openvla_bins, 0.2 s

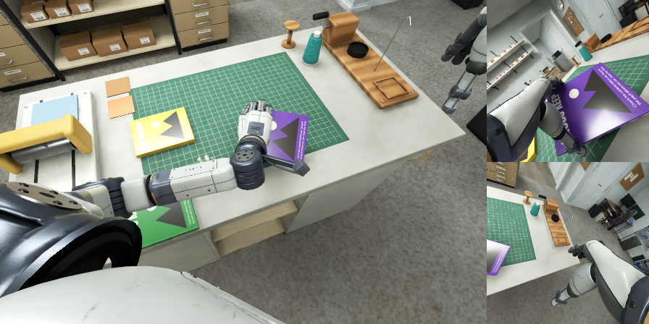R 310 -125 357, 0 50 86, 42 -79 46, 96, tips 15 -12 123, 21 106 124, 4 106 125, -13 107 122, -28 104 102. L 47 -76 642, 4 6 100, -15 99 -6, 96, tips 15 27 115, 21 -119 116, 4 -119 118, -12 -118 114, -28 -110 98. Camera 592, 0 -50 -86

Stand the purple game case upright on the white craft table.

128 128 128 128 128 128 255 128 128 128 128 128 128 128 128 128 128 128 128 128 128 128 130 123 121 149 132 149 255 127 129 128 128 128 128 128 128 128 128 129 129 128 128 128
